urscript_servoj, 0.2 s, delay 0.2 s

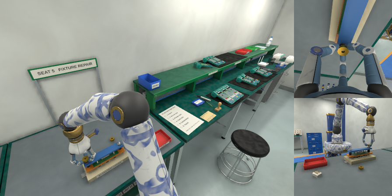R joints 13 29 35 101 -20 56 -135, 507 115 114, 1 0 -100, -97 25 -1, 23, tips 0 -19 146, 17 10 146, -17 10 146. Torso joints 431. Base. Camera 12 99 723, 68 -49 -54, -58 -81 0
servoj([0.2216, 0.5118, 0.6193, 1.7598, -0.3533, 0.9744, -2.3569])
rq_move(213)
set_thumb([0.000, -0.019, 0.146])
set_index([0.017, 0.010, 0.146])
set_middle([-0.017, 0.010, 0.146])
set_torso([0.431])
set_base([0.000, 0.000, 0.0000])

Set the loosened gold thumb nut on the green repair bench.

servoj([0.3069, 0.5422, 0.7395, 1.7536, -0.4246, 1.0049, -2.8211])
rq_move(240)
set_thumb([0.000, -0.009, 0.142])
set_index([0.005, 0.004, 0.140])
set_middle([-0.004, 0.003, 0.139])
set_base([0.000, 0.000, -0.0004])
